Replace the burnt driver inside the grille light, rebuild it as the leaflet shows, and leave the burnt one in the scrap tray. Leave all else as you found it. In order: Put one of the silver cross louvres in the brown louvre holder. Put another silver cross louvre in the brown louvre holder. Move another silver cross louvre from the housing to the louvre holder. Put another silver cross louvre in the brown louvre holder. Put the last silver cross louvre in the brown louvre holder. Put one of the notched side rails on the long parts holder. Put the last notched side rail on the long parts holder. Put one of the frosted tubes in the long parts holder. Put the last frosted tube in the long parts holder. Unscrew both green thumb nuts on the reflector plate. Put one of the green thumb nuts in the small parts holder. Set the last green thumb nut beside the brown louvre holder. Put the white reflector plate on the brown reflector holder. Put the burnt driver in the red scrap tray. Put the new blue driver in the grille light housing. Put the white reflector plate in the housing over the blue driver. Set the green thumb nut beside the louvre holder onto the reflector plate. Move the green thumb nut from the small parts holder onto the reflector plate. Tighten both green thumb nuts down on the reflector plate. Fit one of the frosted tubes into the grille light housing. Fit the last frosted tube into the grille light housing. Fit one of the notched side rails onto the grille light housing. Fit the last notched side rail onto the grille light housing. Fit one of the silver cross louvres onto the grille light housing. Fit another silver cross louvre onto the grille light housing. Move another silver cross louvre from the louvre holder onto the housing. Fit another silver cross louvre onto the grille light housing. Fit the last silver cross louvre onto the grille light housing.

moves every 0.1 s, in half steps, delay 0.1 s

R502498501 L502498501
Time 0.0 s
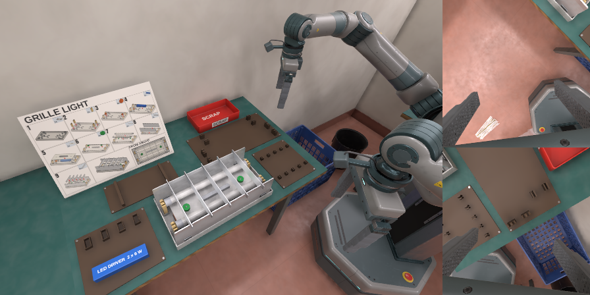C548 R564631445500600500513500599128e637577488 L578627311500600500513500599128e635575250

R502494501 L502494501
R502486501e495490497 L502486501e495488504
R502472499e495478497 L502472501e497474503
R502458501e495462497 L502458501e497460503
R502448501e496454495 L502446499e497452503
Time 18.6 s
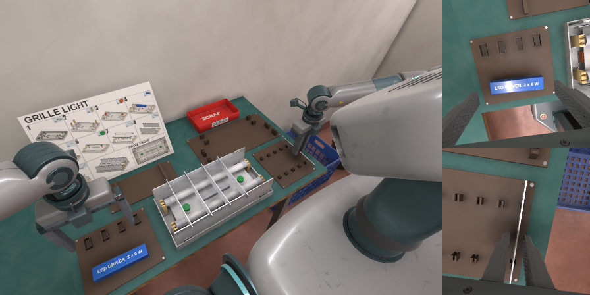C548 R586671409500600500585500553022e666580392 L430641307500600500586500550128e390562233

R480452486
R460460474e467472525
R442466461
R421470449
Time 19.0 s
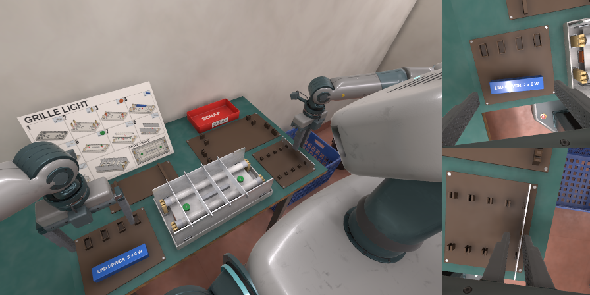C548 R582663407500600500585500553022e662576395 L430641307500600500586500550128e390562233

R408474439
R400476434e390466561
R398476433e385464558
R398476433e376466553
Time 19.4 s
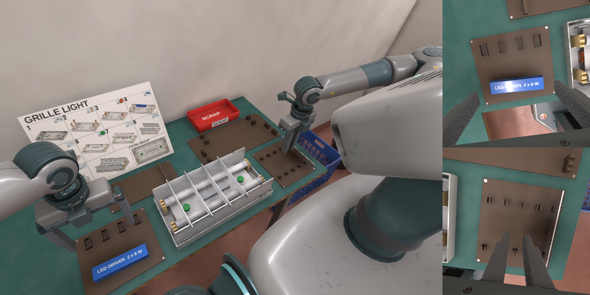C548 R565659397501600501585499553022e644570406 L430641307500600500586500550128e390562233

R398476433e369470546
R398478433e366470539
R398480433e363468531
R398480433
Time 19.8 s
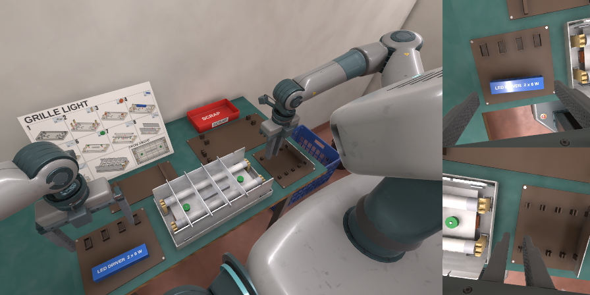C548 R547655385501600501585499553022e620564413 L430641307500600500586500550128e390562233

R398482433
R398484433
R399486434e364484499
R410490440e377486493
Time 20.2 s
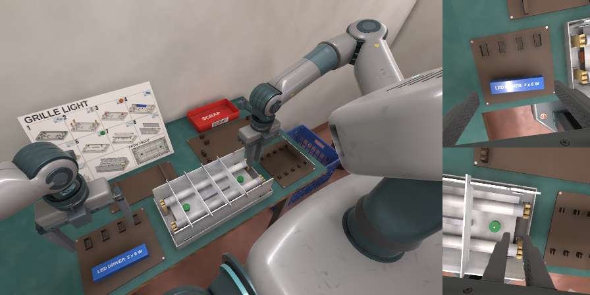C548 R529652374501600501585499553022e595560415 L430641307500600500586500550128e390562233

R422494447e395490489
R443498462
R464500474
R482498487
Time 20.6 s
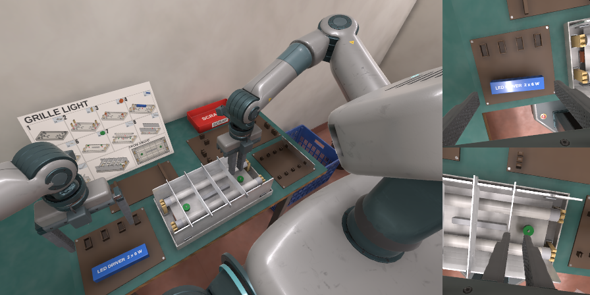C548 R515651365501600501585499553022e579559413 L430641307500600500586500550128e390562233

R494498494
hold
hold
hold
hold
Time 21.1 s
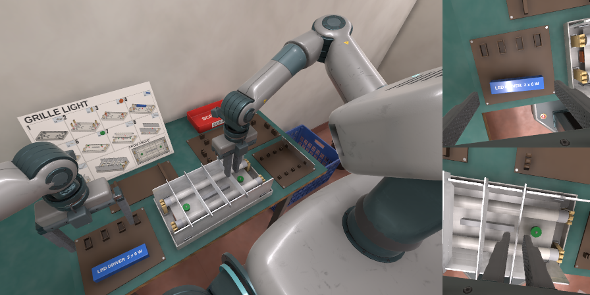C548 R513651364500600500585500553022e578559413 L430641307500600500586500550128e390562233

hold
R504500500
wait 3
R504506500
R504514500
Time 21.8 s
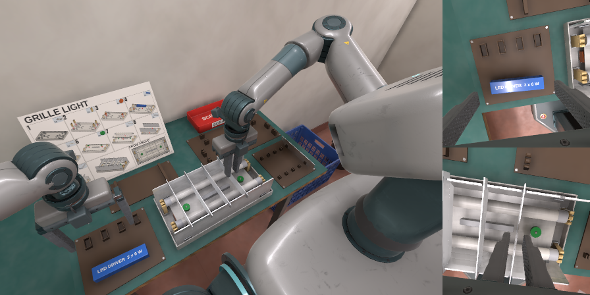C548 R514652364500600500585500553022e578559413 L430641307500600500586500550128e390562233

R504524500
R503528499
R503530499
R503530499
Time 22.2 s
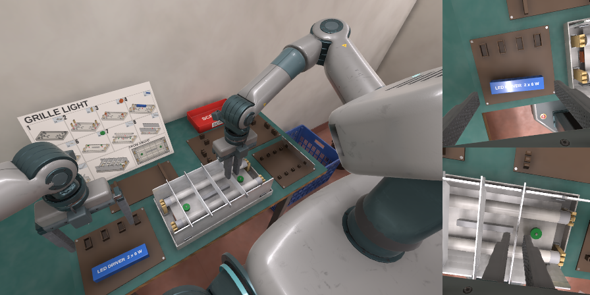C548 R514656365500600500585500553022e578563414 L430641307500600500586500550128e390562233

R503522499
R503514499
hold
hold
